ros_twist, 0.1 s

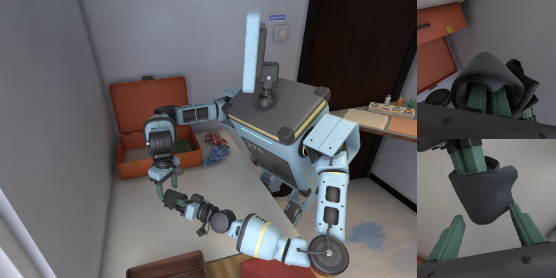R 543 -70 181, 1 0 -100, 93 36 1, 62. L 530 -52 150, 37 -93 1, 81 33 49, 5. Base. Camera 792 557 773, -50 -71 -50, -81 59 -3

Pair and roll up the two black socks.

right_twist: {linear: {x: 0.002, y: -0.002, z: -0.087}, angular: {x: 0.00, y: 0.00, z: 0.00}}
right_gripper: {position: 0.062}
left_twist: {linear: {x: 0.000, y: 0.000, z: 0.000}, angular: {x: 0.00, y: 0.00, z: 0.00}}
left_gripper: {position: 0.000}
cmd_vel: {linear: {x: 0.000, y: 0.000}, angular: {z: 0.00}}
